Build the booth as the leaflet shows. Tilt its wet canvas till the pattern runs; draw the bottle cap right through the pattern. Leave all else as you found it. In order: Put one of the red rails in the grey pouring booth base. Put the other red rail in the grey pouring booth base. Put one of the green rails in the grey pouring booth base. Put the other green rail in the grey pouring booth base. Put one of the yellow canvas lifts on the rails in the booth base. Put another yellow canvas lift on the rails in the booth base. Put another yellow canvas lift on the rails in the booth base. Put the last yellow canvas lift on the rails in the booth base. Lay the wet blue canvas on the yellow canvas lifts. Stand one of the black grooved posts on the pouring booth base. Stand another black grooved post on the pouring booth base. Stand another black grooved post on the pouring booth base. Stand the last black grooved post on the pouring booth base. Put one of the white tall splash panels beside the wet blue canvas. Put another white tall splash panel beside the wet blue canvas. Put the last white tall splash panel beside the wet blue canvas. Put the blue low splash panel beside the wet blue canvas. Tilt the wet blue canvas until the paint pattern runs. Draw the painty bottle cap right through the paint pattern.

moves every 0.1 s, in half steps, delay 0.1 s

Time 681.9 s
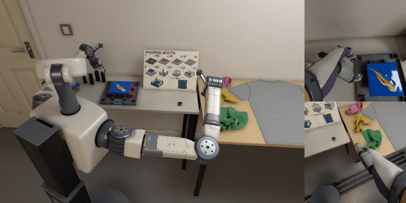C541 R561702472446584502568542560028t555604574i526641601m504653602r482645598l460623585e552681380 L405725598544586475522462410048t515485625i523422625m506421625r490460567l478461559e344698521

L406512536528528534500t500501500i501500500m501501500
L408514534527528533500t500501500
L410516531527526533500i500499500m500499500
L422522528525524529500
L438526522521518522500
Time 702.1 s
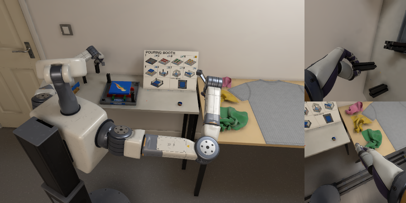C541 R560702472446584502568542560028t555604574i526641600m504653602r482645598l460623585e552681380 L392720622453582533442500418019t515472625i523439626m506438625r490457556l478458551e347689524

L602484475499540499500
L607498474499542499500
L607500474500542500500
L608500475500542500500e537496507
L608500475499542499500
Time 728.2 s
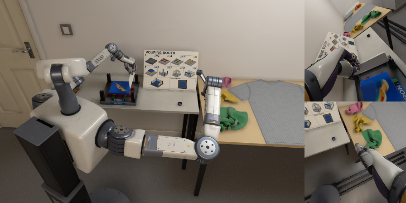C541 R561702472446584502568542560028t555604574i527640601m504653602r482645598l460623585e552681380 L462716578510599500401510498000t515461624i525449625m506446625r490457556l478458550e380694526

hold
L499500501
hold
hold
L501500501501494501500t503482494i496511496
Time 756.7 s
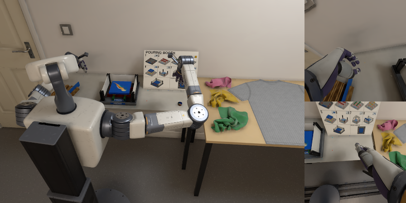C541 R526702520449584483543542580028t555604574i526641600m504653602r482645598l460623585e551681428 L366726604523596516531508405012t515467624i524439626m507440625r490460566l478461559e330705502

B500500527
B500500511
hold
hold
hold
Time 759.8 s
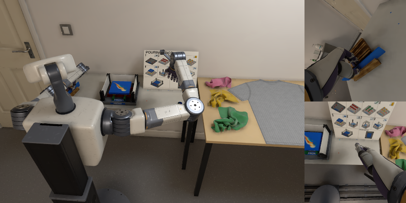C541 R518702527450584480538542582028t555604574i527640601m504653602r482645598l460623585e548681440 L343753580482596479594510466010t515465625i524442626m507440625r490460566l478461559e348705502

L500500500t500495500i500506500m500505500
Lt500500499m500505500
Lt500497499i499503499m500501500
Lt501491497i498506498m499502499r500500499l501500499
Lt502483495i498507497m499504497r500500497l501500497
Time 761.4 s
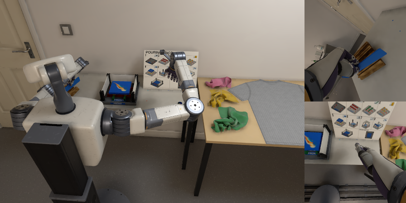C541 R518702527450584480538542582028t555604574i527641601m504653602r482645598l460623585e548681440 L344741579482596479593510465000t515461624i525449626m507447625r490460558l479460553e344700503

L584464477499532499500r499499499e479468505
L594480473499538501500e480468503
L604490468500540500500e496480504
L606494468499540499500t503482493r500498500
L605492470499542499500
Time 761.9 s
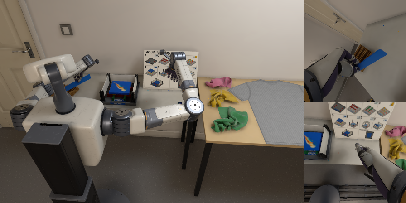C541 R518702527450584480538542582028t555604574i527641601m504653602r482645598l460623585e548681440 L366729573476596486578510438000t514461624i525450625m507447625r490458556l478459551e340695504

L606494468499542499500
L605492470500542500500
L605492470500542500500e530490506
L606492468499542499500e530474509
L605492470499542499500e536476509
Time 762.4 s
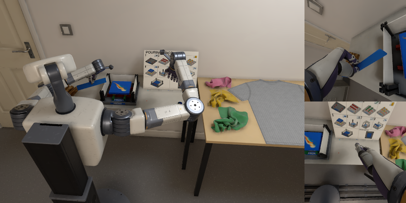C541 R518702527450584480538542582028t555604574i527641600m504653602r482645598l460623585e548681440 L394727565473596495549510413000t515461624i525449626m507447625r490457556l478459551e347695505

L606492468500542500500e544488506
L602492470500540500500e544494503
L602492470499542499500e545494501
L604492471500542497500e547494500
L595496471501538499500e545496498
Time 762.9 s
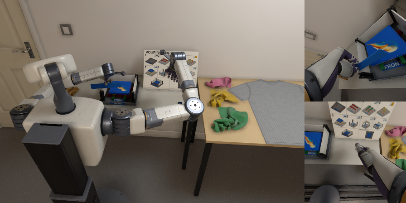C541 R518702527450584480538542582028t555604574i527641600m504653602r482645598l460623585e548681440 L421725557472596505514509401000t515461624i525449626m507447625r490457556l478459551e358692506

L570512478500528500500
L543524489500518500500
L518520495
hold
L500500500
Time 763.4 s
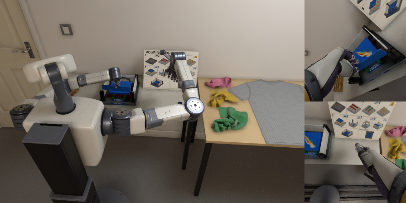C541 R518702527450584480538542582028t555604574i527641600m504653602r482645598l460623585e548681440 L437728552474596511491509401000t515461624i525449626m507447625r490457556l478459551e365693505

hold
hold
L500500500501496499500
L500500497504490498500
L500500497504488498500
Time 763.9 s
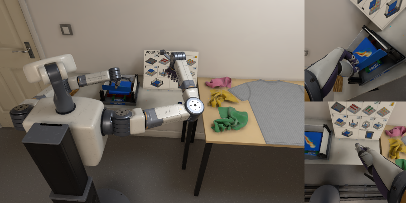C541 R518702527450584480538542582028t555604574i527641600m504653602r482645598l460623585e548681440 L437728552475596511493510401000t515461624i525449626m507447625r490457556l478459551e366693505

L501500496506486500500
hold
L501500499503494500500
L499500501500498500500t504482494m499508496
hold
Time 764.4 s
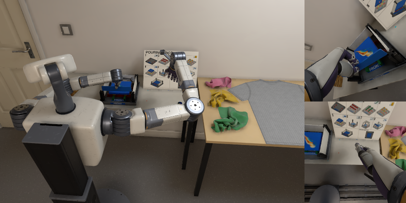C541 R518702527450584480538542582028t555604574i527641600m504653602r482645598l460623585e548681440 L437728551474596513502513401000t515461624i525449626m507447625r490457556l478459551e368693505

hold
hold
L501504501499498504500e507488501
L503508503497498506500e511480502
L503510503e509484503
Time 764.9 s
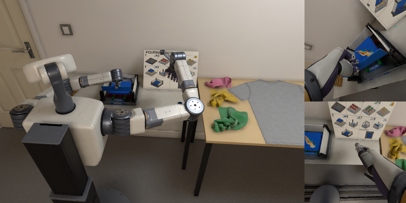C541 R518702527450584480538542582029t555604574i527641600m504653602r482645598l460623585e548681440 L437728551473596512502513401000t515461625i525449626m507447625r490457556l478459551e368693505

L500510500e503490503
Ri500500499 L499510499e500488503
L500510500e499490501
L500510500e499492501
Ri500504495 L500510500e499492501
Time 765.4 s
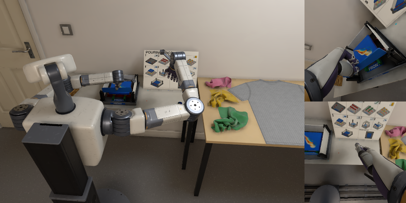C541 R518702527450584480538542583028t555604574i526639602m504653602r482645598l460623585e548681440 L437731552472595511503512401000t515461625i525449626m507447625r490457556l478459551e369689505

hold
hold
hold
L500492500
L500484500
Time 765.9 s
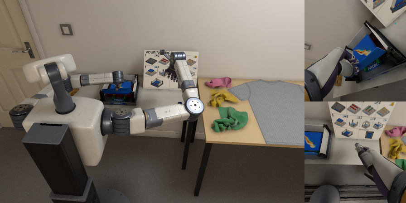C541 R518702527450584480538542582028t555604574i526640601m504653602r482645598l460623585e548681440 L437732552472595511503512401000t515461625i525449626m507446625r490457556l478459551e369688506

L500478500
L500480500
L500480500e503482503
L500480500e500476503
L500486500
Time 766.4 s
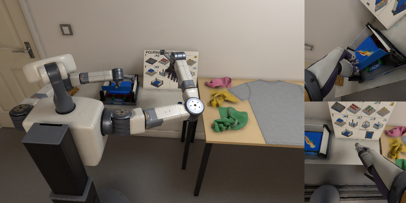C541 R518702527450584480538542582028t555604574i526640601m504653602r482645598l460623585e548681440 L437727552472595511503512401000t515461625i525449626m507447625r490457556l478459551e369685506

hold
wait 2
L500502500
L500506500
L500510500499500501500
L500510500
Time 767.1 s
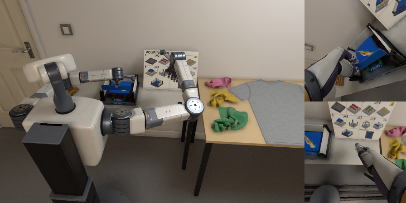C541 R518702527450584480538542582028t555604574i526640601m504653602r482645598l460623585e548681440 L437726552472595511502512401000t515461625i525449626m507447625r490457556l478459551e369684506

L500510500
L500510500
L500510500
L500510500
L500510500t504482493m498509495
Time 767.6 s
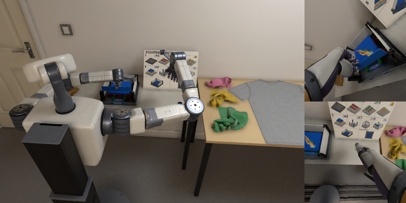C541 R518702527450584480538542582028t555604574i526640601m504653602r482645598l460623585e548681440 L437729552471595510502511401000t515461625i525449626m507447625r490457556l478459551e369685506

L500510500
L500510500
L500510500499500501500
L500508500
hold
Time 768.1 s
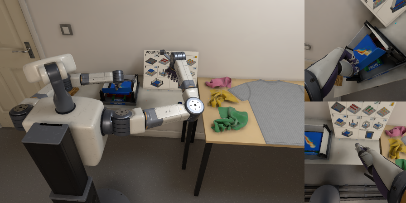C541 R518702527450584480538542582028t555604574i526641601m504653602r482645598l460623585e548681440 L437731552471595510502511401000t515461625i525449626m505447625r490457556l478459551e369686506

hold
hold
L500492500
L500484500
L500480500
L500480500
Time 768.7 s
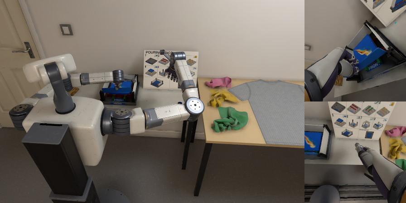C541 R518702527450584480538542582028t555604574i526641601m504653602r482645598l460623585e548681440 L437730552471595510502511401000t515461625i525449626m505447625r490457556l478459551e369686506

L500480500
L500482500
L500488500
hold
hold
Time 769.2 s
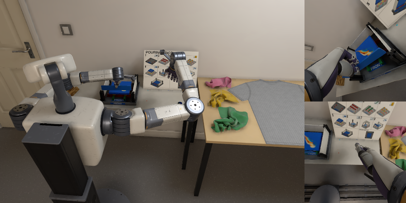C541 R518702527450584480538542582028t555604574i526641601m504653602r482645598l460623585e548681440 L437726552471595510502511401000t515461625i525449626m505447625r490457556l478459551e369684506

hold
L500504500
L500508500500502500500
L500512500499502501500
L499512499499502501500t503482493
L499512499499502501500
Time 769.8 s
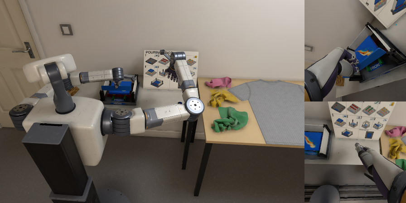C541 R518702527450584480538542582028t555604574i526641601m504653602r482645598l460623585e548681440 L437727552470595510501511401000t515461625i525449626m505447625r490457556l478459551e369684506

L500512500
L500512500
L500512500
L500510500
L500510500e504498501
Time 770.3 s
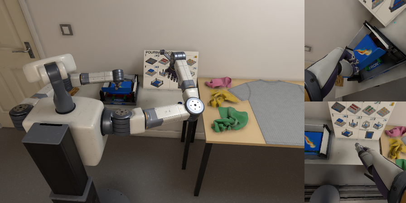C541 R518702527450584480538542582028t555604574i526641600m504653602r482645598l460623585e548681440 L437730551470595509500510400000t515461625i525449626m505447625r490457556l478459551e369686506

L500510500
hold
hold
hold
L500522500500500503500
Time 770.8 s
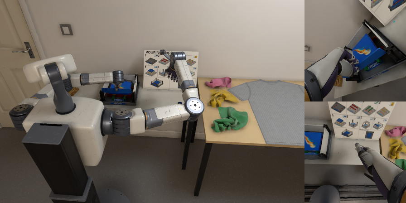C541 R518702527450584480538542582028t555604574i526641600m504653602r482645598l460623585e548681440 L437732552470595509500510400000t515461625i525449626m505447625r490457556l478459551e369686506

L500546500
L500558500
L500556500
L500552500t502481493i496510496m500508496
L500546500
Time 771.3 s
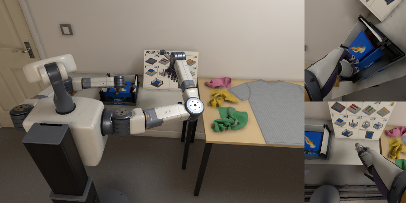C541 R518702527450584480538542582028t555604574i526641600m504653602r482645598l460623585e548681440 L437742552469595509500510400000t515461625i525449626m505447625r490457556l478459551e370692505

L500532500
L500524500e501504499
L499520499
hold
hold
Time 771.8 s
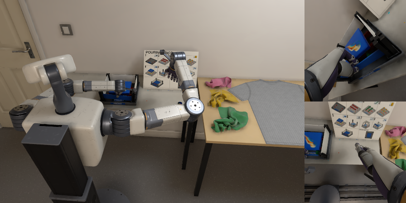C541 R518702527450584480538542583028t555604574i526641600m504653602r482645598l460623585e548681440 L437748551469594510500511401000t513461624i524449626m505447624r490457556l478459551e371694504

hold
hold
L497516500
L499514501
L499510501
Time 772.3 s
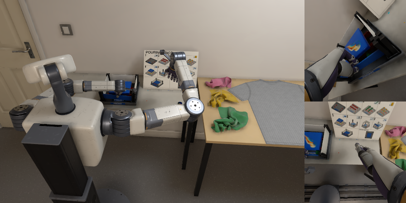C541 R518702527450584480538542583029t555604574i526641600m504653602r482645598l460623585e548681440 L437748551469595510500511401000t513461624i524449626m505447624r490457556l478459551e371694504

L497508500
L497506500t505482493
L499502501
Ri500500499 L499500501
L499498501
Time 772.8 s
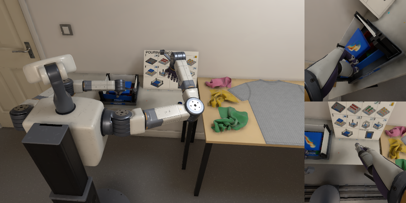C541 R518702527450584480538542583029t555604574i526641600m504653602r482645598l460623585e548681440 L437748552469595510500510401000t514461624i524449626m505447625r490457556l478459551e371694504

L500496500
Ri501504495
hold
hold
L500490500
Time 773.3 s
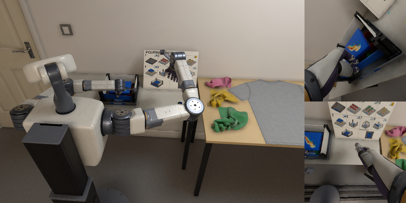C541 R518702527450584480538542582028t555604574i526640601m504653602r482645598l460623585e548681440 L437747552469595509500510400000t514461624i524449626m505447625r490457556l478459551e371694504

L500482500
L500476500
L499478499
L500480500
L500480500
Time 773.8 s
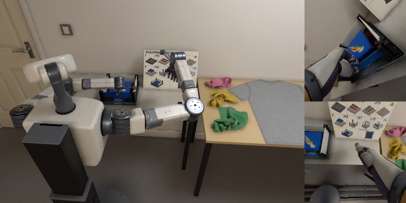C541 R518702527450584480538542582028t555604574i527640601m504653602r482645598l460623585e548681440 L437743551469595510500510401000t514461624i524449626m505447625r490457556l478459551e370692505

L501480499
L500480497
L500480497503500500500
L499480499
L499488499500500500500
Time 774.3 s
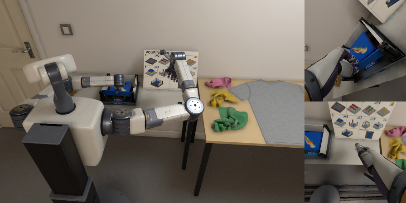C541 R518702527450584480538542582028t555604574i527640601m504653602r482645598l460623585e548681440 L437738551469594511500511401000t514461624i524449626m505447625r490457556l478459551e370690505

hold
L500500500
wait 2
L500502500
L500506500
L500510500500500497500
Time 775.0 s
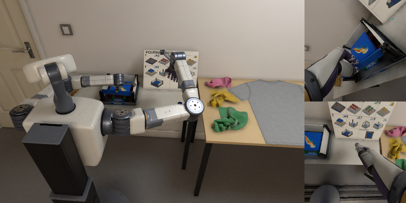C541 R518702527450584480538542582028t555604574i527640601m504653602r482645598l460623585e548681440 L437737551469595510500511401000t514461624i524449626m505447625r490457556l478459551e370689505

Ri500503496 L501512501
L500512500
L500512500
L500512500500500497500
L500512500
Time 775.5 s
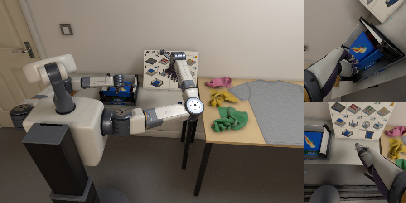C541 R518702527450584480538542582028t555604574i526641601m504653602r482645598l460623585e548681440 L437740551470595510500511401000t514461624i524449626m505447625r490457556l478459551e369691505

L500512500500500500500
L500510500
L500510500e503500500
L500510500e500498500
L500510500
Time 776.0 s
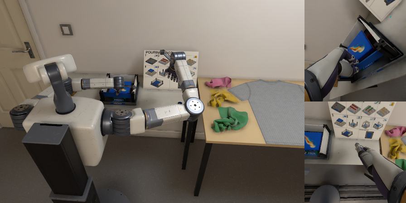C541 R518702527450584480538542582028t555604574i526641601m504653602r482645598l460623585e548681440 L437742551471595510500511401000t514461624i524449626m505447625r490457556l478459551e369692505

L500512500
L500512500
L500512500
L500512500
L500512500
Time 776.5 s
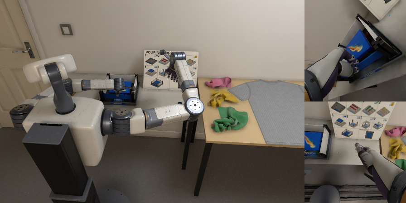C541 R518702527450584480538542582028t555604574i526641601m504653602r482645598l460623585e548681440 L437745551471595510500511401000t514461624i524449626m505447625r490457556l478459551e369693505

L500510500
L500510500
L500512500
L500512500
L499510501
